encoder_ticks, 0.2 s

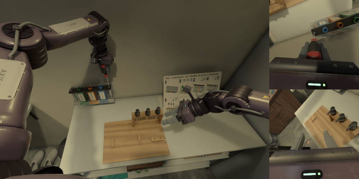R joints 103 45 -126 105 -23 33 -91, 448 -36 308, -16 73 -67, 91 -16 -38, 56. L joints 105 32 -119 52 -77 20 109, 641 350 347, 7 3 -100, 0 100 3, 29. Torso joints 920. Base. Head 16 47. Camera 135 23 810, 65 19 -73, 28 -96 0
3221,2562,617,3243,1788,2425,1015,56,3242,2414,694,2636,1166,2270,3289,29,920,0,0,2048,2230,2582

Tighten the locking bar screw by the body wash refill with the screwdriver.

3222,2563,617,3245,1788,2425,1015,56,3244,2413,690,2637,1170,2272,3610,0,919,0,0,2048,2230,2582
